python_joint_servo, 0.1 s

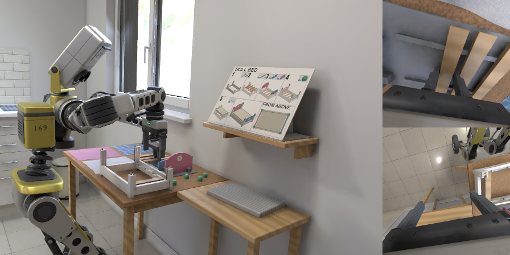R joints 46 107 -29 131 -69 95 -149, 261 -377 247, 0 0 -100, 0 100 0, 110. L joints 79 20 -97 49 -96 67 -148, 620 183 23, 17 0 -98, 0 100 0, 34. Torso joints 363. Base. Camera -316 -1362 547, 60 78 -18, 80 -60 6
right.servo_j([0.796, 1.868, -0.511, 2.285, -1.213, 1.661, -2.595])
right.gripper.move(0.110)
left.servo_j([1.386, 0.346, -1.697, 0.852, -1.671, 1.163, -2.591])
left.gripper.move(0.034)
torso.move(0.363)
base.move(0.000, 0.000, 0.000)

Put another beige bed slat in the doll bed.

left.gripper.move(0.020)
